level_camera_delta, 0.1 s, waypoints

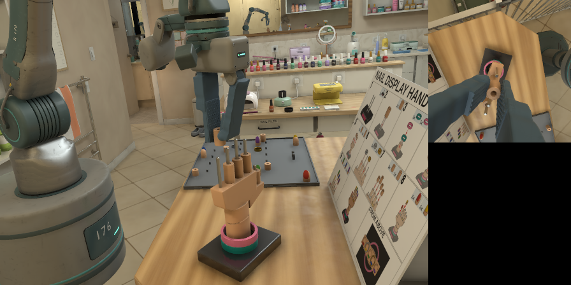R -13 168 532, -2 100 2, -75 -2 66, 16. Camera 1291, -3 33 95, 100 10 0

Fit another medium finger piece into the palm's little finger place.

R494511494500499500484
